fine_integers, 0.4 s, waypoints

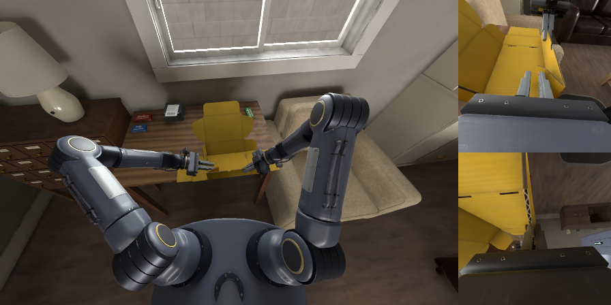R 422 -81 823, -8 73 -67, -99 -13 -2, 3. L 444 90 820, 6 -93 -37, -100 -7 1, 14. Base. Head 0 54. Camera 46 1 1504, 58 0 -81, 0 -100 0
42198,-8059,82269,-18583,16165,8027,274,44373,8996,81983,15463,-14376,10378,1431,0,0,0,-9,9503

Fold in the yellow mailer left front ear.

42138,-8027,82190,-18549,16231,8067,10,40033,9580,85255,18503,-16120,8307,2828,19,6,-2,-5,9500
